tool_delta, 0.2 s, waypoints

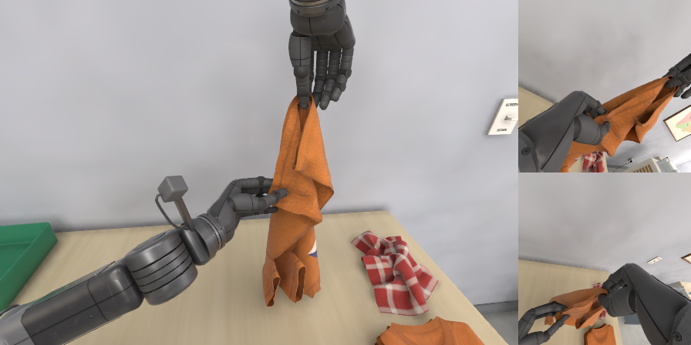R 73 94 398, 0 100 0, 42 0 91, 0, tips 16 46 122, 19 60 126, 4 53 125, -13 50 122, -27 52 110. L 42 248 375, 97 1 24, 24 0 -97, 0, tips 16 -47 121, 21 -60 125, 4 -56 124, -12 -54 121, -28 -56 109. Base. Head -6 26. Camera 591, 0 49 87, 100 -1 0

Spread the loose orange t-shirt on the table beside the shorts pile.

R500500500501500501501t502521489i500480492m501493497r500500500l500500500 Lt503480490i499518493m500506498r500501500l500500500 B500500500 E499502
